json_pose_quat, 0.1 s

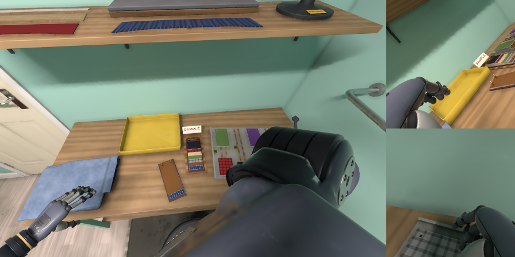R 90 -849 54, 43 -38 -82, -67 -74 0, 62, tips 15 -6 124, 15 99 125, 6 44 74, -10 40 66, -21 39 59. L 451 176 191, 18 -46 -87, -30 81 -50, 96, tips 15 12 123, 21 -106 124, 4 -106 125, -13 -107 122, -28 -104 102. Base. Head -42 52. Camera 106 -51 795, 46 -41 -79, -67 -74 0
{"right": {"position": [0.090, -0.849, 0.054], "rotation": [0.108, 0.890, -0.342, 0.281], "gripper": 0.062, "thumb": [0.015, -0.006, 0.124], "index": [0.015, 0.099, 0.125], "middle": [0.006, 0.044, 0.074], "ring": [-0.010, 0.040, 0.066], "little": [-0.021, 0.039, 0.059]}, "left": {"position": [0.451, 0.176, 0.191], "rotation": [0.048, -0.173, 0.951, -0.252], "gripper": 0.096, "thumb": [0.015, 0.012, 0.123], "index": [0.021, -0.106, 0.124], "middle": [0.004, -0.106, 0.125], "ring": [-0.013, -0.107, 0.122], "little": [-0.028, -0.104, 0.102]}, "base": [0.000, 0.000, 0.000], "head": [-0.735, 0.906]}

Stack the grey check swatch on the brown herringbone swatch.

{"right": {"position": [0.090, -0.851, 0.041], "rotation": [0.109, 0.888, -0.346, 0.281]}, "left": {"position": [0.451, 0.176, 0.190], "ring": [-0.012, -0.106, 0.122]}}
